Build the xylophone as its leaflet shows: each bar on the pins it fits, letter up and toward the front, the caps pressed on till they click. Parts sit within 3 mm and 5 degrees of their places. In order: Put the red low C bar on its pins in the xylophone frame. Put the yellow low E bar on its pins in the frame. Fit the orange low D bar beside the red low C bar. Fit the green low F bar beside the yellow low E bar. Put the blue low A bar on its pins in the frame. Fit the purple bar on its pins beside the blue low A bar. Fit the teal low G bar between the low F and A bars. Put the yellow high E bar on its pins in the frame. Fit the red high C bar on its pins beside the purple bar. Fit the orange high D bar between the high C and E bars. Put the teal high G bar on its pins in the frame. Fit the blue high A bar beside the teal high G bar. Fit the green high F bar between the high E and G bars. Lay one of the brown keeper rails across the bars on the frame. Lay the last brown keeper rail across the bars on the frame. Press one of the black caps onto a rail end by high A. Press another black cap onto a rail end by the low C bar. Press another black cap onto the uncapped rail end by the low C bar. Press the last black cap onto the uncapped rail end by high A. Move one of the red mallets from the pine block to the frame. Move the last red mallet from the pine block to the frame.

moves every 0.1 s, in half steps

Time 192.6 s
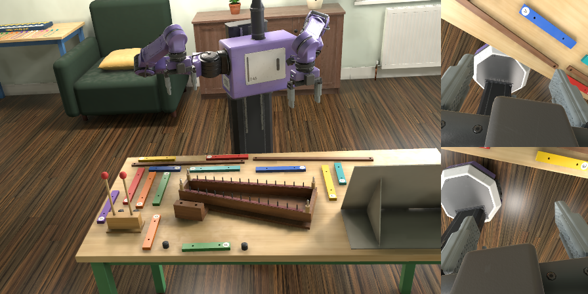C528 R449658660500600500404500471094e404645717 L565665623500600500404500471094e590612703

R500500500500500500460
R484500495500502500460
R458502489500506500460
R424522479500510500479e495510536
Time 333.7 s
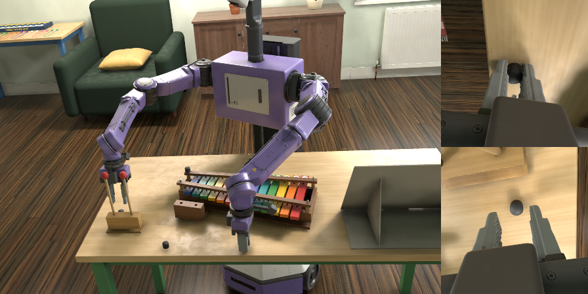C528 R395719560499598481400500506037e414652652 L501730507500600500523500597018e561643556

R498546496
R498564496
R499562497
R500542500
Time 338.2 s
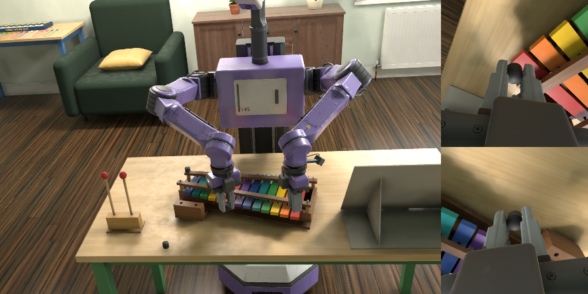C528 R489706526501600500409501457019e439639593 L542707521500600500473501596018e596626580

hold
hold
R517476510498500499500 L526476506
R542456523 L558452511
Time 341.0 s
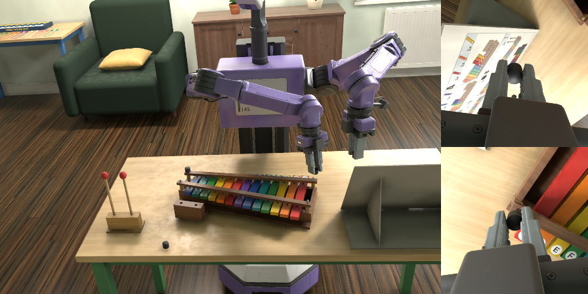C528 R565703564509598482410500457019e481627592 L588669529500600500473500596018e629612602

R493512500499500502500
R491512499
R494512499
R497512501
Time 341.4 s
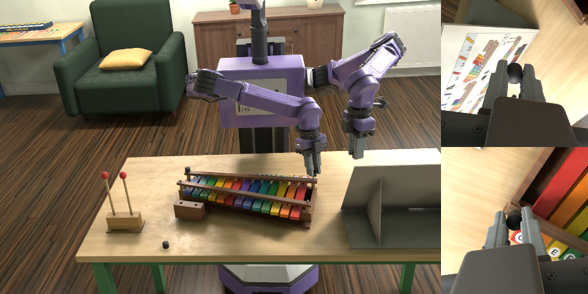C528 R564705563508598482410500457019e481628592 L588669529500600500473500596018e629612602

R500512500
R500512500
R500512500
R498512499
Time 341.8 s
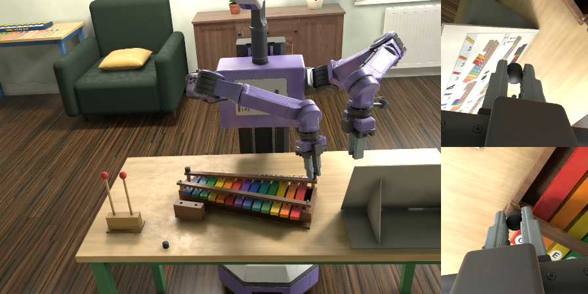C528 R564707563508598482409500457019e481628592 L588669529500600500473500596018e629612602

R499512502
R500512500
R500512500
R500512500e500512496
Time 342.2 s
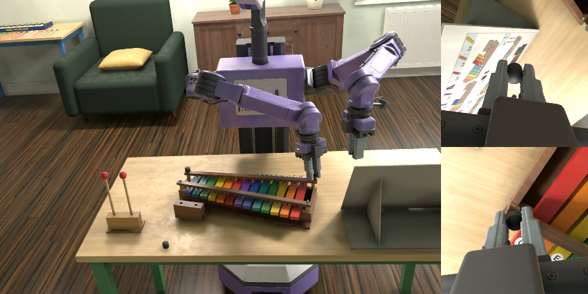C528 R564708563508598481410500457019e481629592 L588669529500600500473500596018e629612602

R500514500
R499518502
hold
R501500498500500500500
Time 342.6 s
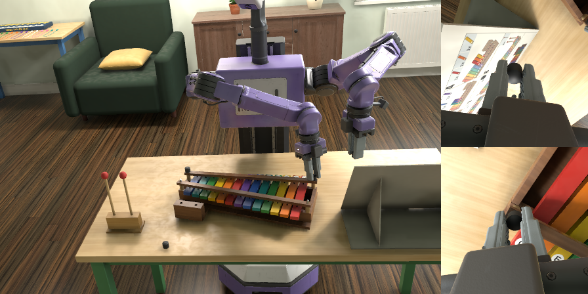C528 R564709563509598481409500458019e481630591 L587669530500600500473500596018e629612602

R500500500
hold
hold
hold
hold
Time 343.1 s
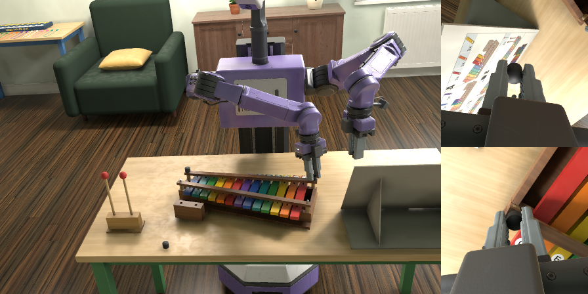C528 R564709563509598481409500457019e481630592 L588669529500600500473500596018e629612602

R500500500502500501513
hold
hold
R499500502
R499498502
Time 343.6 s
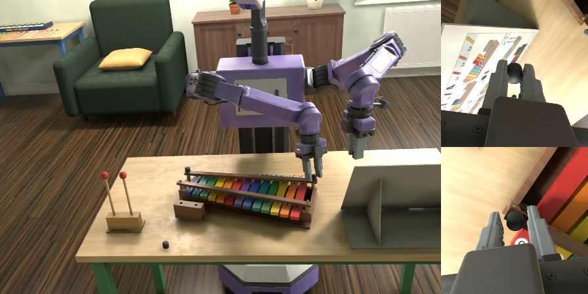C528 R564709563508598482410500457032e481630592 L588669529500600500473500596018e629612602

R497482501
R497462498
R479444497
R452436495502500501505e449466505 L497502501
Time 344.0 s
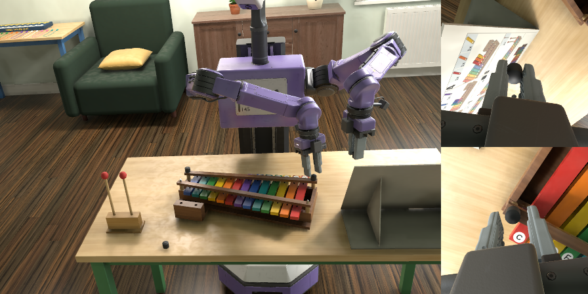C528 R562703563508598482409500458032e480627592 L588669529500600500473500596018e629612602

R408450490503500502500e411470501 L481516501
R369470486505500503500e381478502 L458536501
R341494483507500504500e360490506 L429560502
R330510481507500504500e353500514 L408578502
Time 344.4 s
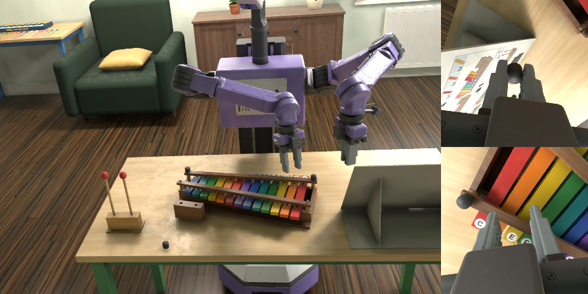C528 R542698561507598484410500457037e463623593 L580675530500600500473500596018e627613600

R328518480507500504500e355512522 L396590504
R328522478507500504500e362520530 L393594505
R329524472509500505500e371526538 L393596505
R329526463509500505500e382530542 L396594504
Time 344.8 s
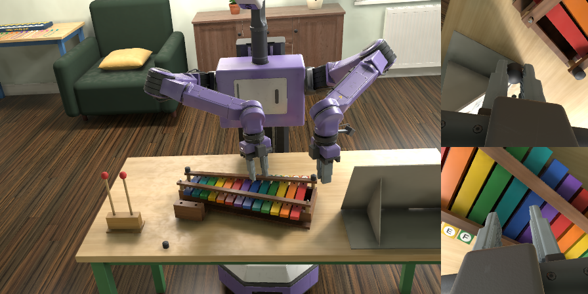C528 R514701557506599488410500457037e439625597 L563691530501600500473500596018e618615592

R334526451509500505500e399536543 L412584504
R337526442509500505500e414538540 L436570502
R342526433509500505500e431538534 L462546501
R347526424e448538525
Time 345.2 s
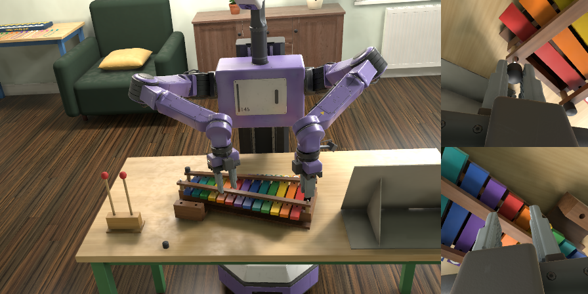C528 R487705547504600493410501457037e424631604 L553702531500600500473500596018e610619586

R352526416507500504500e467538513
R356524406507500504500e486536501
R360524399507500504500e504536486
R362524396506502506500e520536474
